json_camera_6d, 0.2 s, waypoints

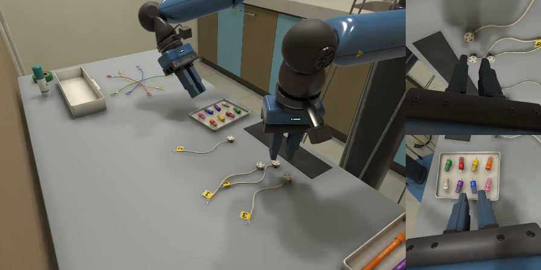R -16 -121 777, 52 85 12, -61 46 -65, 17. L 156 32 566, 2 71 70, -100 1 2, 21. Camera 408, -2 -82 -57
{"right": {"position": [-0.016, -0.121, 0.777], "rotation": [0.602, -0.261, -0.755, -0.609, 0.461, -0.645], "gripper": 0.017}, "left": {"position": [0.156, 0.032, 0.566], "rotation": [-0.008, 0.705, -0.709, -1.000, 0.008, 0.019], "gripper": 0.021}}

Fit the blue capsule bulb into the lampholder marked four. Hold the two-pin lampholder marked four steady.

{"right": {"position": [-0.006, -0.107, 0.778], "rotation": [0.573, -0.309, -0.759, -0.609, 0.459, -0.647], "gripper": 0.017}, "left": {"position": [0.155, 0.041, 0.574], "rotation": [-0.017, 0.705, -0.709, -1.000, 0.003, 0.027], "gripper": 0.021}}
